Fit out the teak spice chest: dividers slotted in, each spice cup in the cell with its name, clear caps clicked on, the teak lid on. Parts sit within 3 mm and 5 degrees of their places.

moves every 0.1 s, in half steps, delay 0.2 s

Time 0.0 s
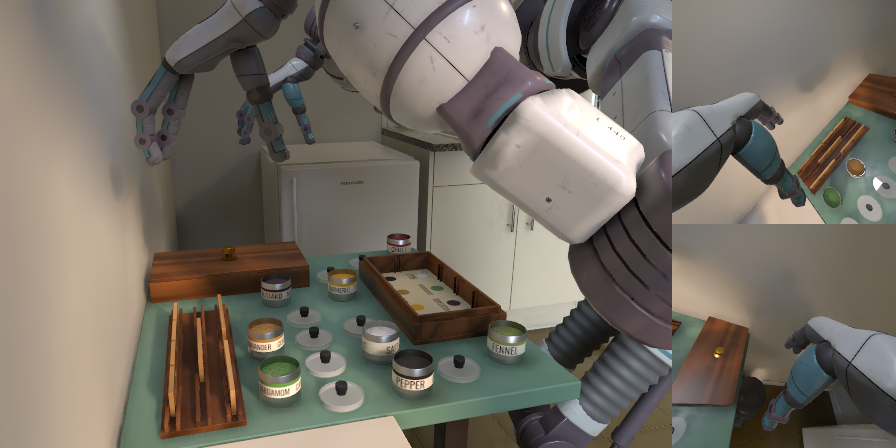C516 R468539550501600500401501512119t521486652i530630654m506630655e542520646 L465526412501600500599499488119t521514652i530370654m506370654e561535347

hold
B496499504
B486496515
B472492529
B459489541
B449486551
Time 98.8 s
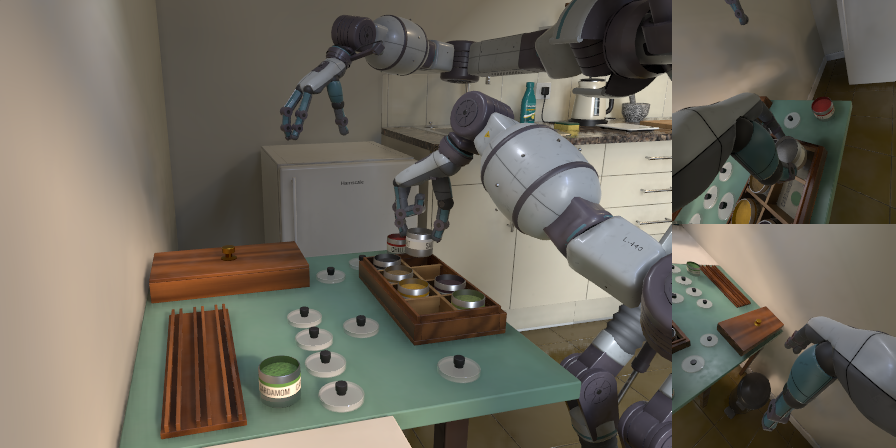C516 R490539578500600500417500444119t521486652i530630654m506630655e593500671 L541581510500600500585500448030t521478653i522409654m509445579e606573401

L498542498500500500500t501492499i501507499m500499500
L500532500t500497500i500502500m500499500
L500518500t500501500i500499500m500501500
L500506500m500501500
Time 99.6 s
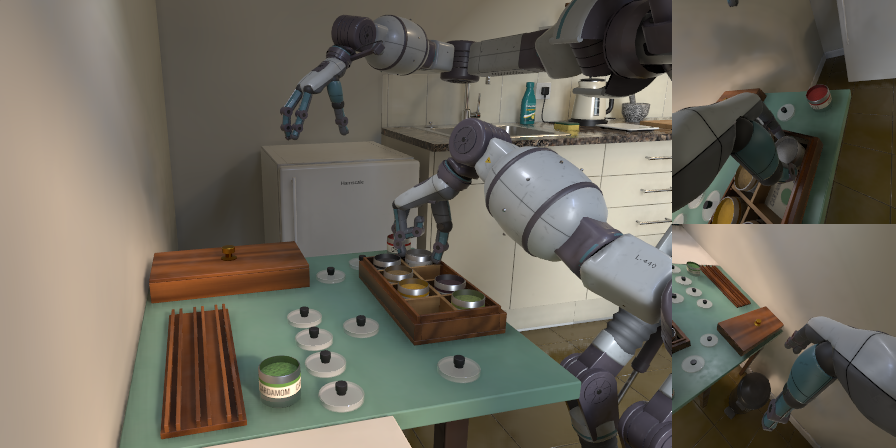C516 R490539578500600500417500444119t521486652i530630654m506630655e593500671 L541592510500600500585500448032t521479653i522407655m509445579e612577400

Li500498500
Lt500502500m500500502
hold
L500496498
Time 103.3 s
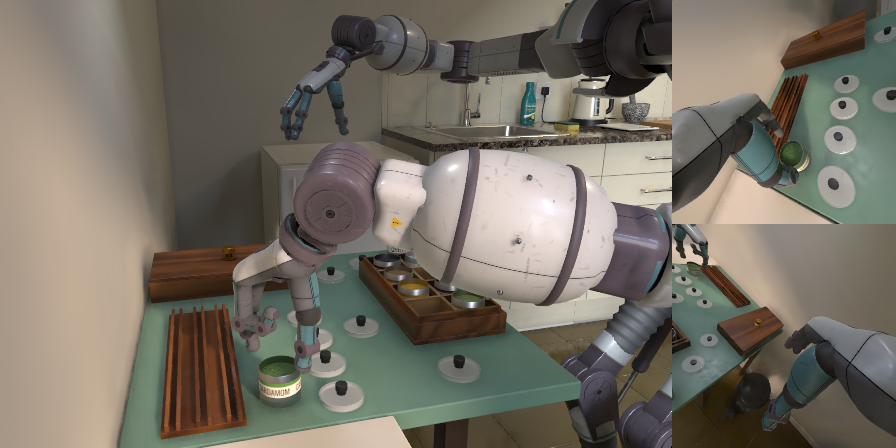C516 R490539578500600500417500444119t521486652i530630654m506630655e593500671 L480591409500600500581500441041t521485653i522400655m509446593e609547374

L500510500t500496500i500505500
Lt500496500i500505500
Lt500496500i500505500
Lt500501500i500505500
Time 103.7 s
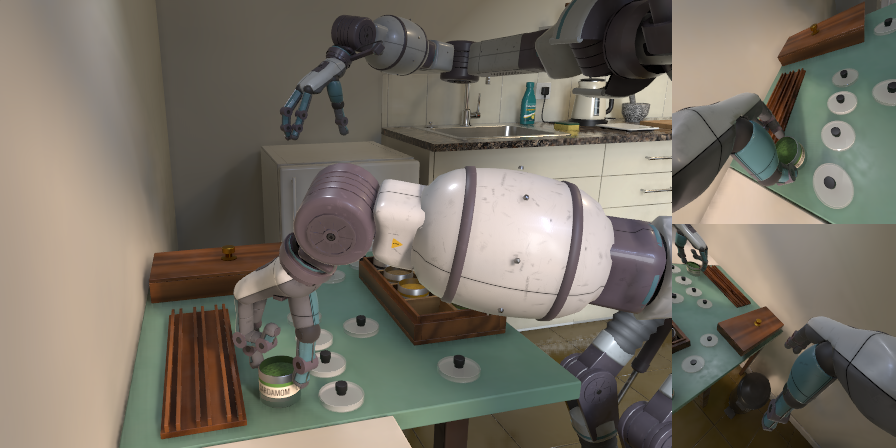C516 R490539578500600500417500444119t521486652i530630654m506630655e593500671 L480595409500600500581500441034t521480653i522406655m509446593e609549375

Lt501498500i501503500
Lt501493499i501506499m500500497
Lt501488498i501508498m500501496
Lm500500496
L500496500t500489499i501510499m500500496
L500472500i501511499m500500496
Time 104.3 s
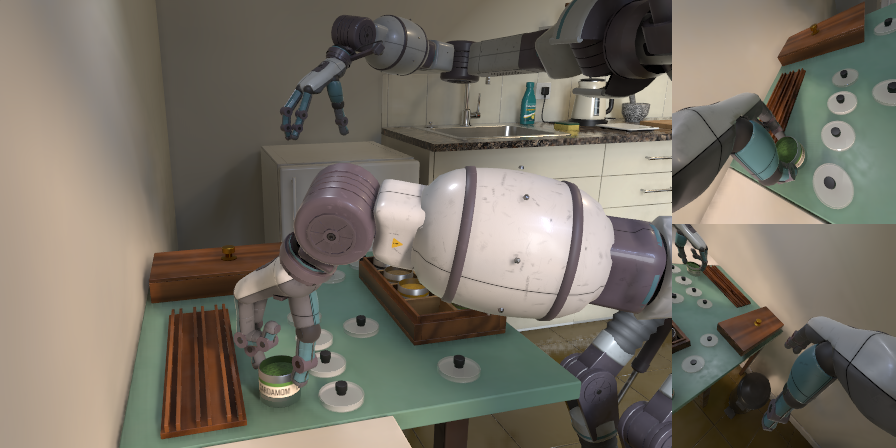C516 R490539578500600500417500444119t521486652i530630654m506630655e593500671 L480595409500600500581500441030t522478653i522409654m509446589e609549375

L502446502m500500496
L514430518m500500496
L531432540
L547452561m500500496e524492480
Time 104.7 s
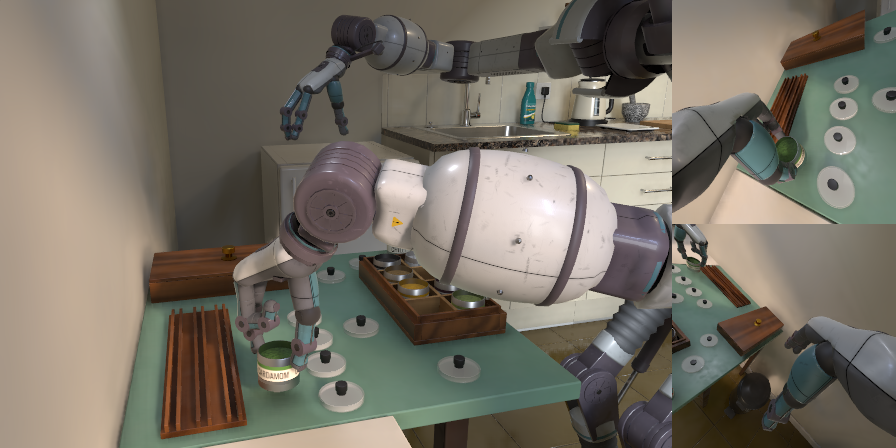C516 R490539578500600500417500444119t521486652i530630654m506630655e593500671 L480587409500600500581500441030t521478653i522409655m509446584e609547374

L559478575500502500500e530502482
L565494583502504500500
L565500583502504498500m500498498
L563500583
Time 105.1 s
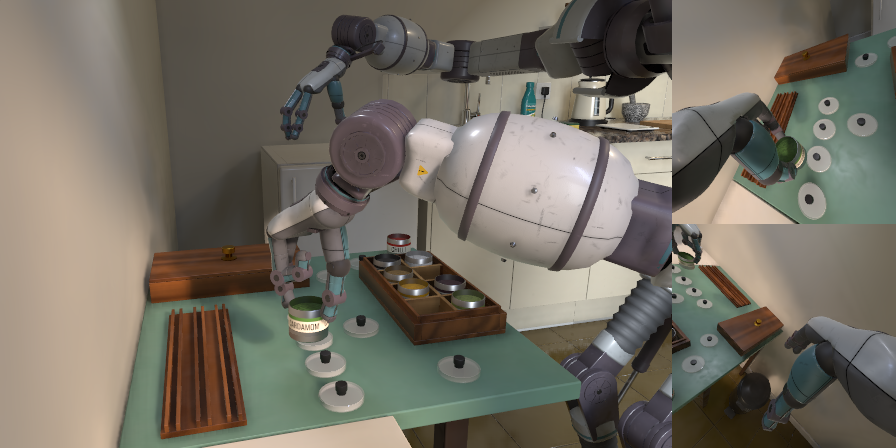C516 R490539578500600500417500444119t521486652i530630654m506630655e593500671 L491579423499600499580500440030t521478653i522409655m509446580e613546370

L565502585502502498500
L565502585502504500500
L565500583500504500500
L565500583
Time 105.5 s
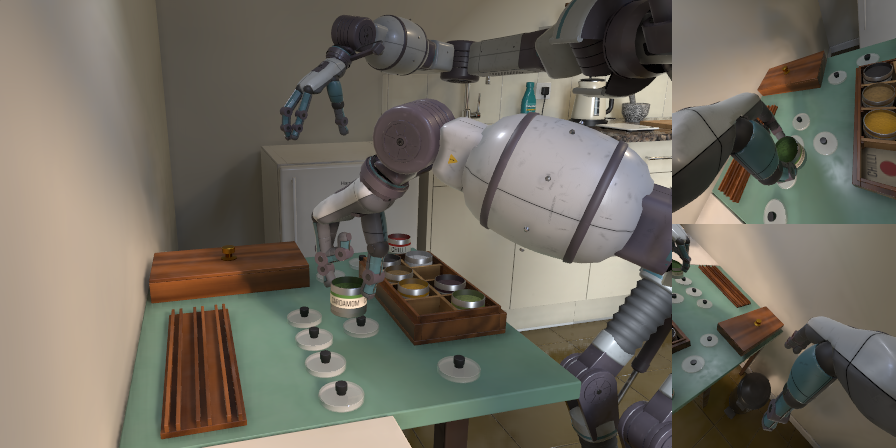C516 R490539578500600500417500444119t521486652i530630654m506630655e593500671 L503579439500600500579500439031t521478653i522409655m509444578e619550369

L565500583502502498500
L565500585502504498500
L565500585
L563500585500504500500e492518518
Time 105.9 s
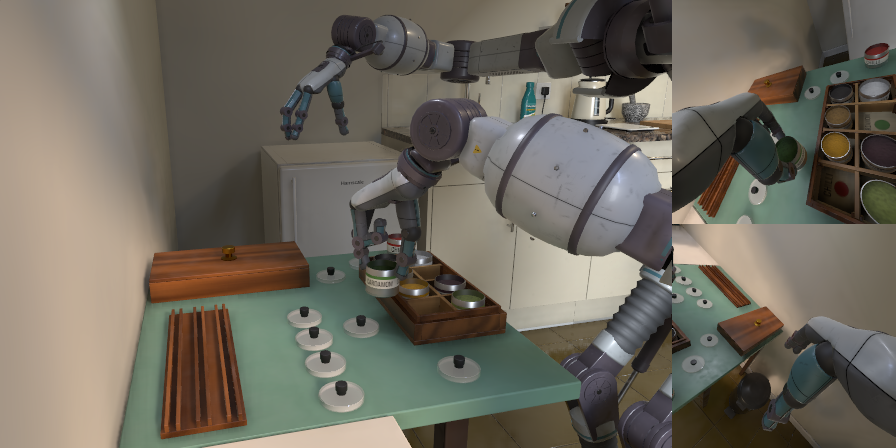C516 R490539578500600500417500444119t521486652i530630654m506630655e593500671 L519579460500600500578500437031t521478653i522409655m509444578e621554371

L563502583
L563500583
L563502583500504498500
L555502571
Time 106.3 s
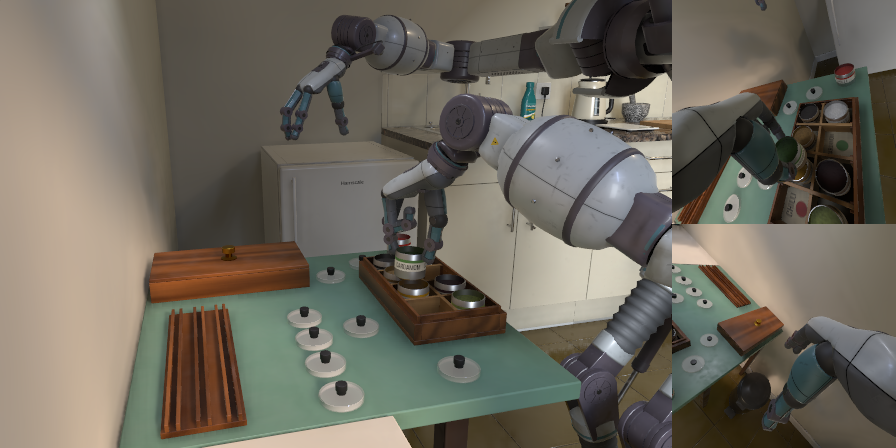C516 R490539578500600500417500444119t521486652i530630654m506630655e593500671 L533579478499600500576500436031t521478653i522409655m509444578e620559375

L545506557
L527508534
L512510514
hold
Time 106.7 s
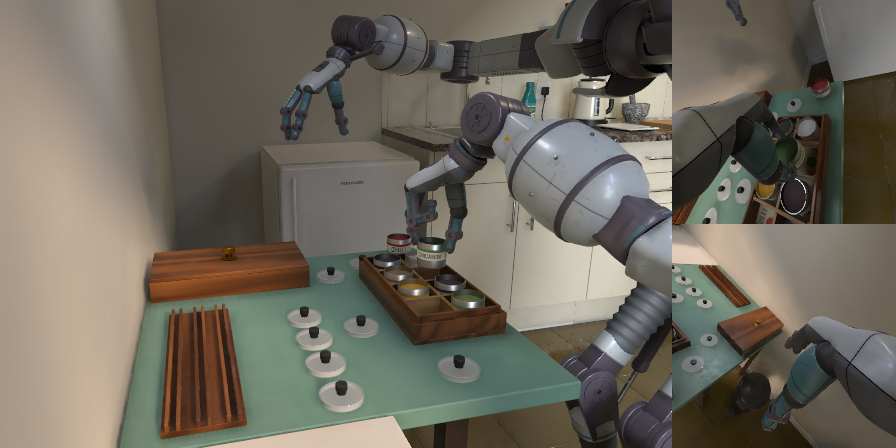C516 R490539578500600500417500444119t521486652i530630654m506630655e593500671 L544580492500600500575500434031t521478653i522409655m509444578e617565382

L500502500
hold
hold
hold
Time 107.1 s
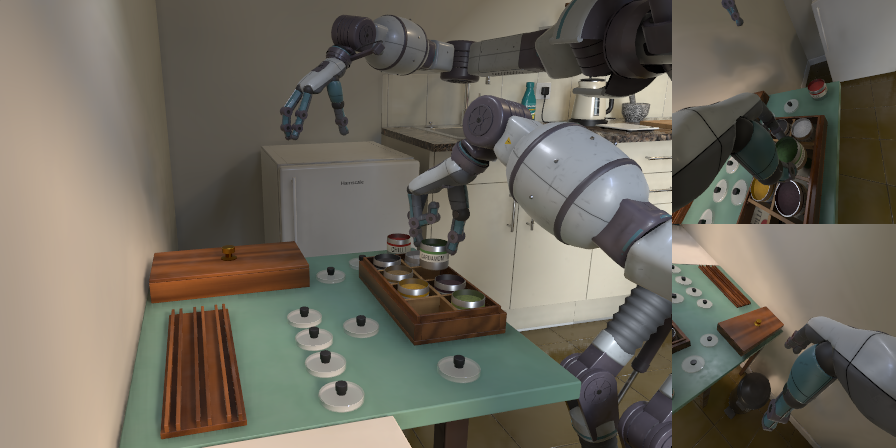C516 R490539578500600500417500444119t521486652i530630654m506630655e593500671 L545581493500600500575500434031t521478653i522409655m509444578e618566383

L498518500
L498536500502500498500
L500544500
L500544498t500492499i501508499
L500532500t500497500i500503500
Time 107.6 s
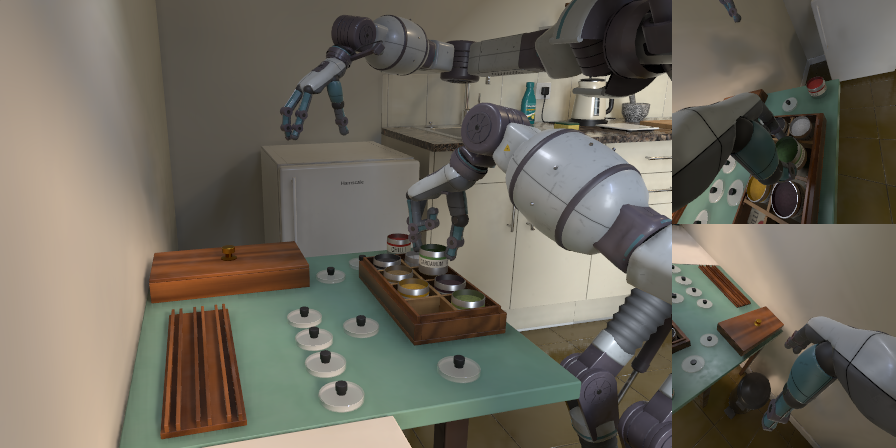C516 R490539578500600500417500444119t521486652i530630654m506630655e593500671 L545585493501600500575500434031t521478653i522409655m509444578e619567383

L500518500t500501500i500499500
hold
Lt500501500i500499500
L500500500i500499500
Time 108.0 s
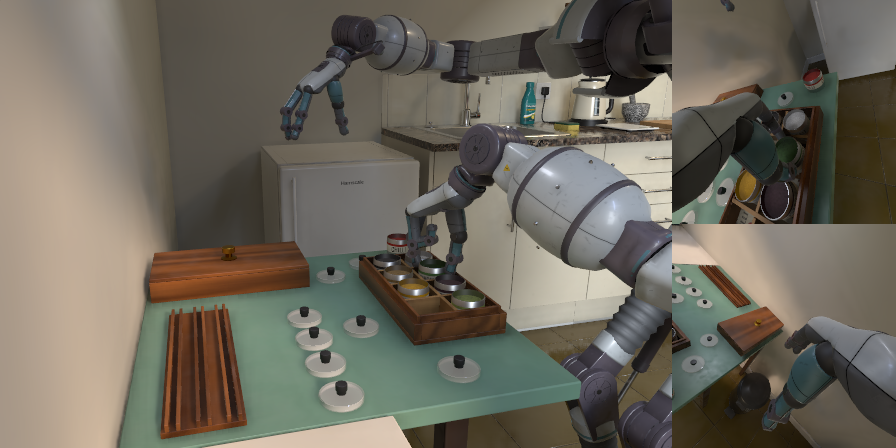C516 R490539578500600500417500444119t521486652i530630654m506630655e593500671 L545592493501600501575500434032t521479653i522408655m509444578e623570383

L500498500t500503500i499496500
Lt500504500i499495500
L500498500i500495500
Lt501500500m500501504
